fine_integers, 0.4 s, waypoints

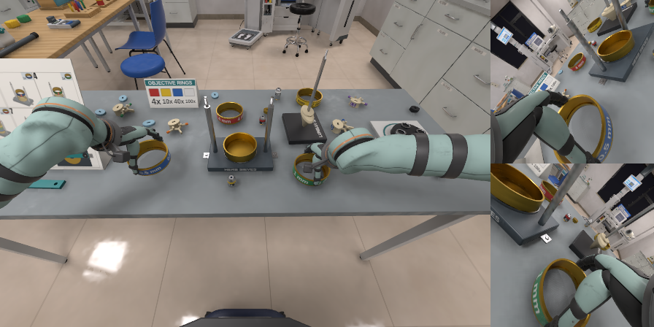R 556 -194 29, -1 0 -100, 100 0 -1, 81, tips 13 -16 100, 18 94 101, 3 93 104. L 546 256 95, 0 1 -100, -97 25 0, 81, tips 13 15 100, 18 -94 100, 3 -94 104. Base. Head 0 36. Camera 223 1 474, 62 0 -79, 0 -100 0
55610,-19430,2906,-22159,-22215,62,8060,1286,-1601,10005,1798,9417,10124,349,9335,10394,54618,25574,9525,-19176,24818,45,8060,1323,1529,10037,1807,-9438,10049,315,-9382,10377,0,0,0,-3,6276

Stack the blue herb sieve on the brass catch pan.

55603,-19459,2804,-22193,-22203,67,8060,1233,-763,10207,1701,8127,10520,412,8428,10500,53213,17564,14712,-19206,24897,-95,8060,1221,529,10337,1707,-8338,10449,319,-8450,10548,-16,-14,-2,6,6277
